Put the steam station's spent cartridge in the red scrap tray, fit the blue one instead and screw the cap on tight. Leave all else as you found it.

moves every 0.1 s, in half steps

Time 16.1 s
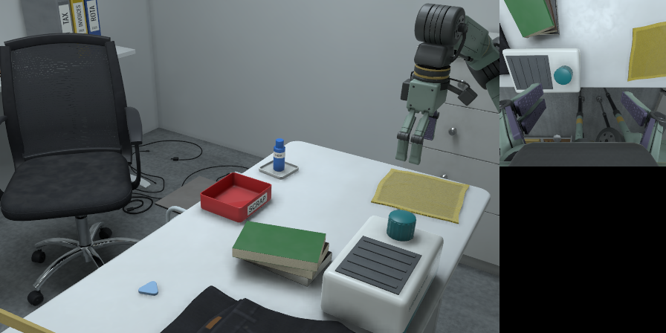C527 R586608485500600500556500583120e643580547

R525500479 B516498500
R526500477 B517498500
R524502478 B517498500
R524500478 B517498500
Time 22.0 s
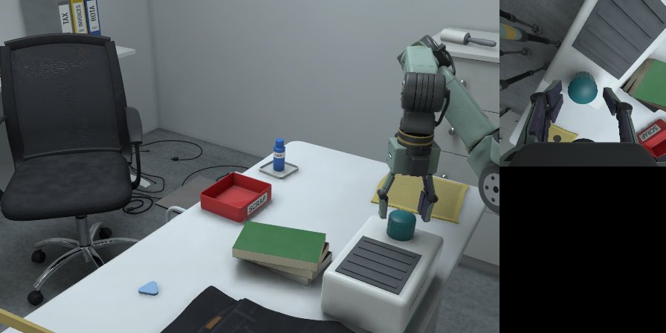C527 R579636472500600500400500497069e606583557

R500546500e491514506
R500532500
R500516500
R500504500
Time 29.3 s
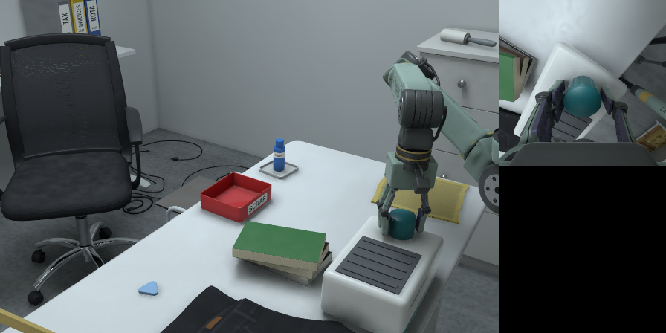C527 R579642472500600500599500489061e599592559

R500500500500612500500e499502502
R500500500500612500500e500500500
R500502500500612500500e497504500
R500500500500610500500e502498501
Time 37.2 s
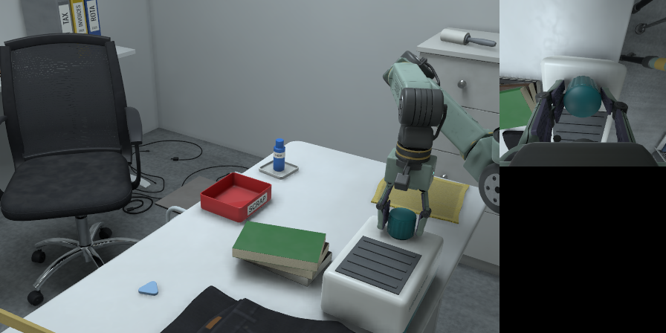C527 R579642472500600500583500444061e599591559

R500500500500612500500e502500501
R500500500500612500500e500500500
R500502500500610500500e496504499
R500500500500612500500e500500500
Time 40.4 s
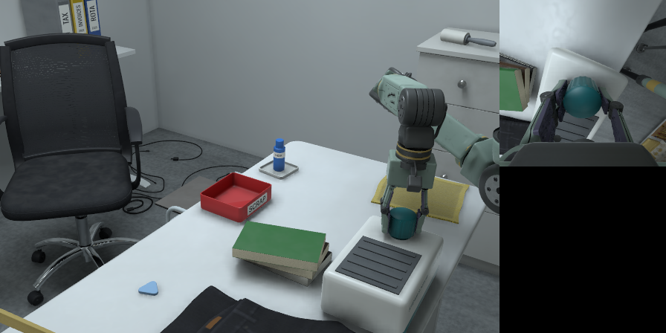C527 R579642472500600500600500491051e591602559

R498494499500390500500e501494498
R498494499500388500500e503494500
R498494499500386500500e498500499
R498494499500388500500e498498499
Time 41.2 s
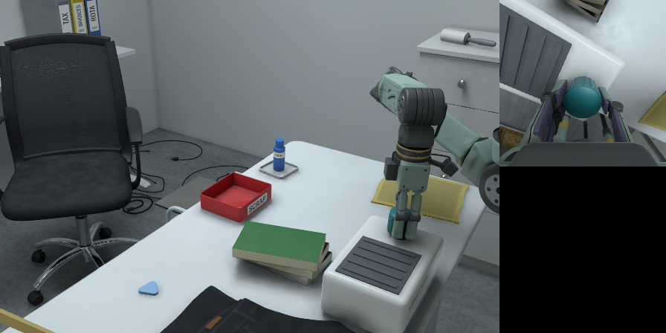C527 R579641472500600500499500600051e592601559

R498494499500390500500e494504495
R500494497500388500500e487510493
R501494498500388500500e488512496
R500496500500418500500e497502498
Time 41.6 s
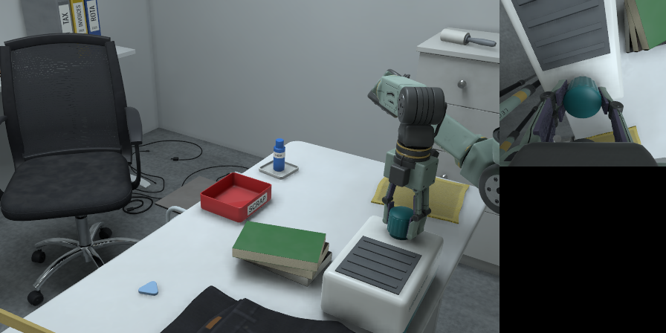C527 R579641472500600500426500567051e590603558

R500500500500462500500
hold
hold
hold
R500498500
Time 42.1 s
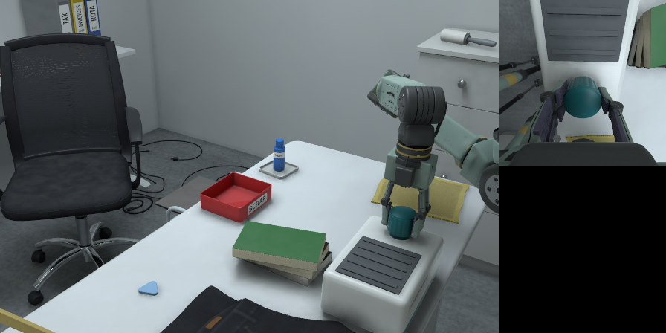C527 R579641472500600500415500553051e590603558

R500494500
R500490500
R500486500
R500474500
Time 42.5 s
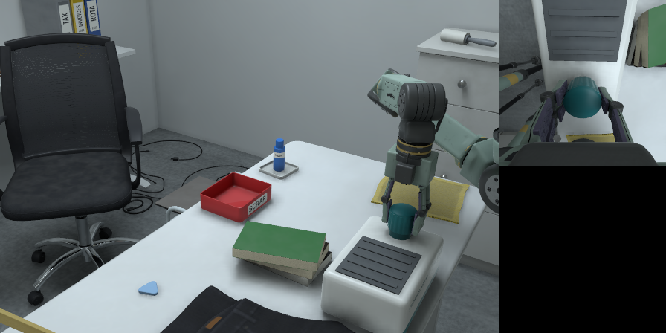C527 R579639472500600500416500554051e590602558

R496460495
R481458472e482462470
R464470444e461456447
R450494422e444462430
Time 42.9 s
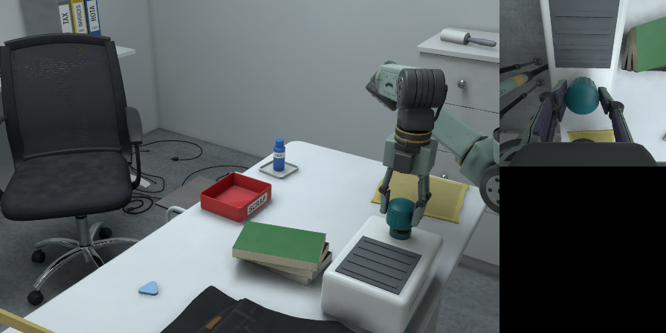C527 R575631466501600500416501554053e586595552

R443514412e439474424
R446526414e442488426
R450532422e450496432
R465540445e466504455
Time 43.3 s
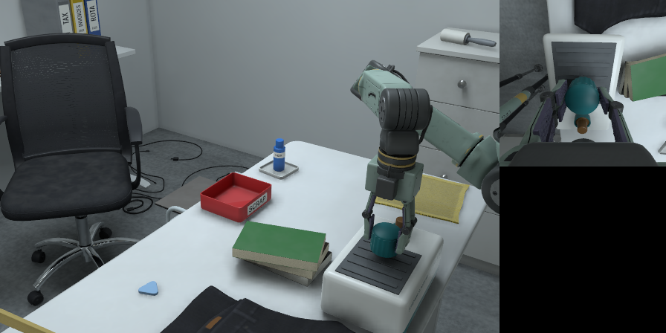C527 R563635448501600501416501554052e573591535

R483542473
R493530490
R497520498
hold
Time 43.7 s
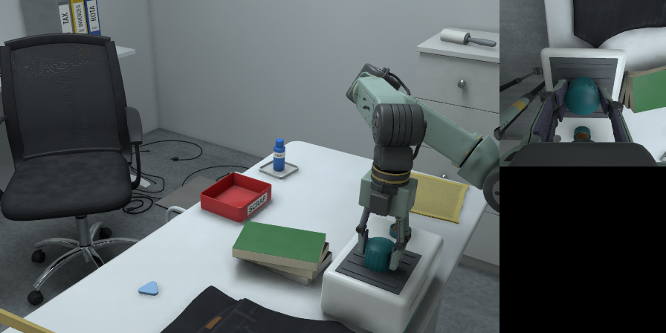C527 R561639444500600500416500554051e571592533

R498520499
hold
hold
R498502499500500500500
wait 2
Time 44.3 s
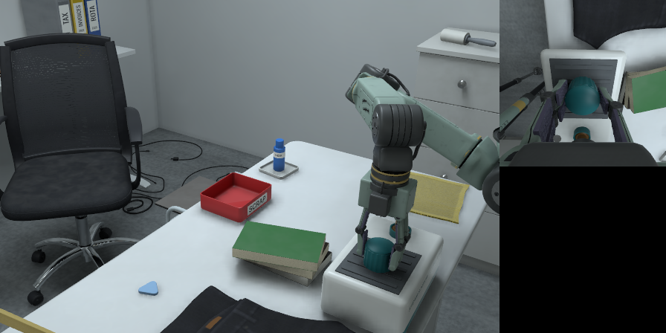C527 R561639444500600500416500553051e571592532

hold
R500500500
hold
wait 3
R500500500500500500512
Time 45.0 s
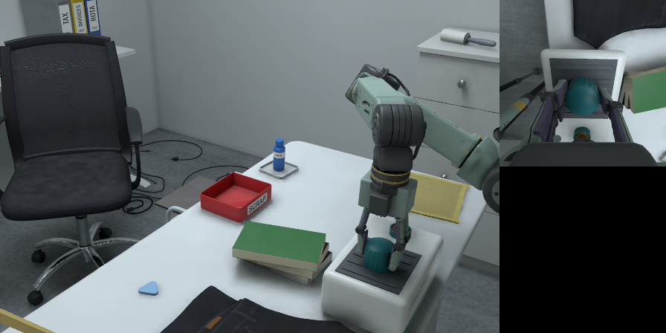C527 R561639444500600500416500554051e571592532

hold
hold
hold
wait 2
R500498500
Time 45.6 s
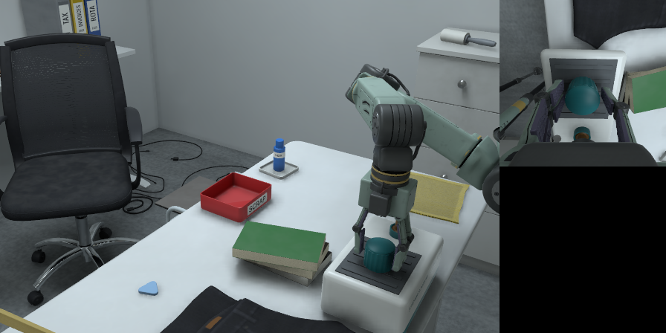C527 R561639444500600500416500554063e571592532

R499496502
R500482503
R502458501
R509448511
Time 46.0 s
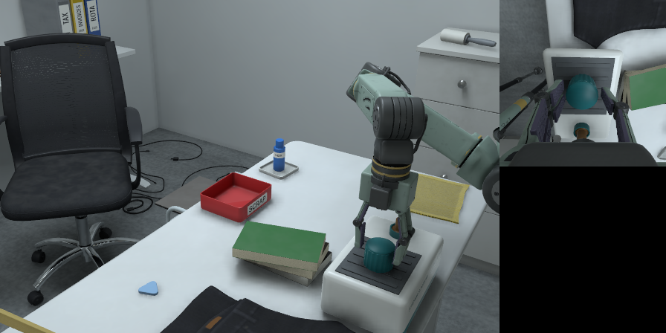C527 R561635444500600500416500553063e572591532

R521456532
R533472553500500500480
R544490569
R549504575e550520571
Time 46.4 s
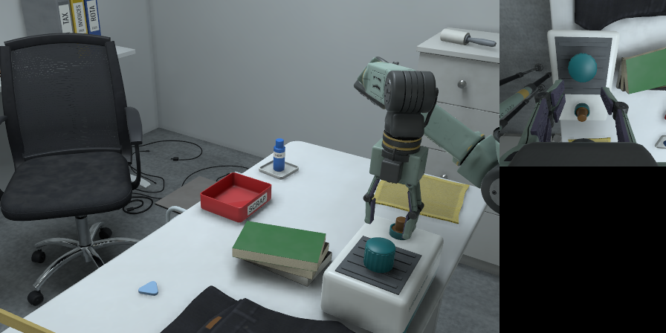C527 R567628454500600500415500553060e578591541

R550510578e553526570
R542512568e547528558
R535512555e539526548
R525510538
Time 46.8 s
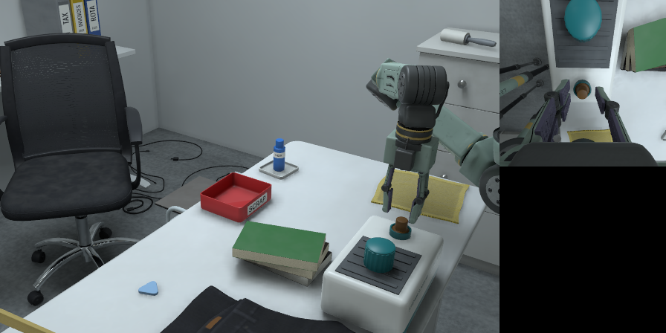C527 R577630469500600500415500553043e588597554

R515504521
R506502509
hold
hold
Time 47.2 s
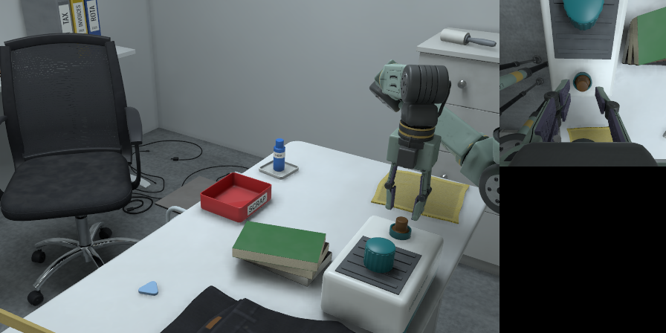C527 R578631472500600500415500553043e590598557

hold
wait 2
R501514498
R501528498
R500538500
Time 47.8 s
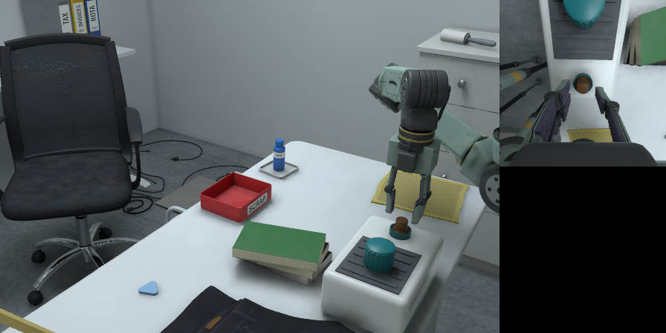C527 R579634472500600500415500553043e590599557

R499540502500500500492
R500530500
R500514500
hold
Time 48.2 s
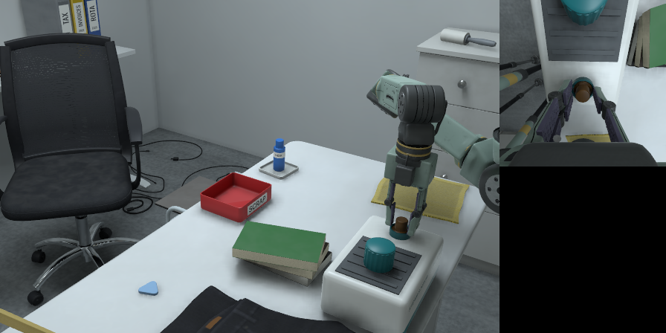C527 R579640472500600500415500553035e589603558

R500502500
hold
hold
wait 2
R500500500500500500483
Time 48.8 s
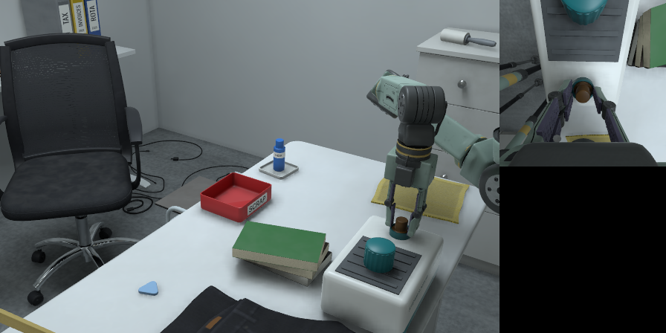C527 R579640472500600500415500553035e589603558

hold
hold
hold
hold
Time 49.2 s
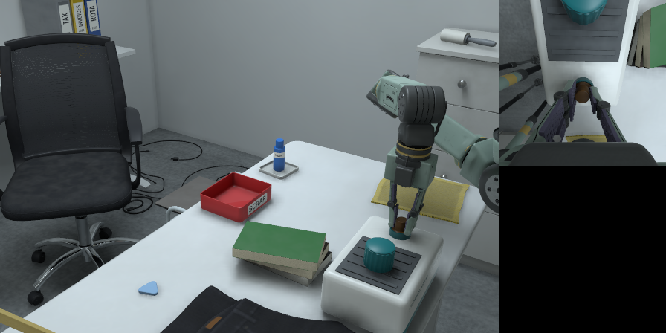C527 R579640472500600500415500553023e589603558

hold
R500492500500500500495
R500478500
R500460500
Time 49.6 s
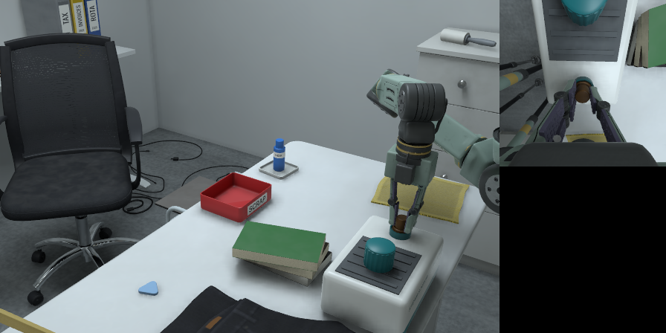C527 R579638472501600500415500553022e589602558

R500444500e507468493
R500432500e510460490
R500428500
R487436511500506500500
